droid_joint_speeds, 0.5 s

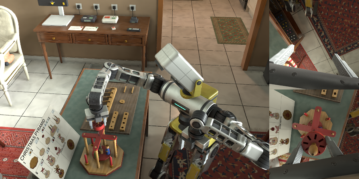R joints 119 41 -107 85 107 -104 -23, 472 -257 1103, -7 -15 -99, -90 44 0, 60. L joints 117 60 -80 121 -59 111 -112, 311 230 1150, 0 0 -100, 0 100 0, 110. Torso joints 416. Base. Camera 1022 627 2097, -54 -59 -60, -72 69 -2

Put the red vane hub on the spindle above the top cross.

[-0.09, 0.15, -0.03, 0.17, -0.11, 0.11, 0.01, 0.54, 0.00, 0.00, 0.00, 0.00, 0.00, 0.00, 0.00, 0.00, 0.000, 0.000, 0.000, 0.000]
